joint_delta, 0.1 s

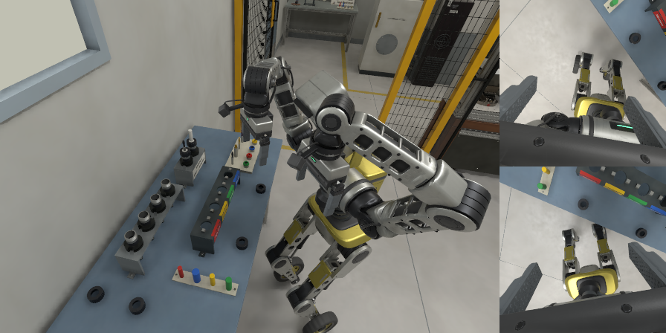R joints 158 11 -117 74 -26 104 -126, 338 -43 493, 0 0 -100, 0 -100 0, 110. L joints -10 147 57 88 -28 113 -132, 285 187 517, 0 0 -100, 0 -100 0, 110. Torso joints 392. Base. Camera 610 532 980, -31 -69 -66, -92 39 3

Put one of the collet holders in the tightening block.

R500501500500500500500500 L499502500499500499500500 B522499436
